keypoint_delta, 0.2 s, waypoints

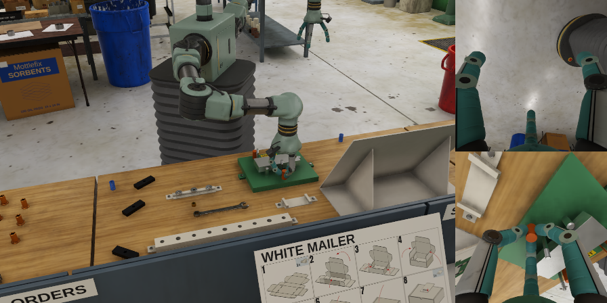R 166 740 1084, -1 100 0, -33 -1 94, 14, tips 0 -14 147, 13 8 147, -14 8 146. L 394 553 1937, 0 100 0, -35 0 -94, 142, tips 0 82 147, 71 -41 147, -71 -41 147. Base. Camera 788, -2 52 86, 100 3 0

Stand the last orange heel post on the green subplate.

R500500500502500494498500507t500496500i503502500m497502500 L500500500500500500500500500 B500500500
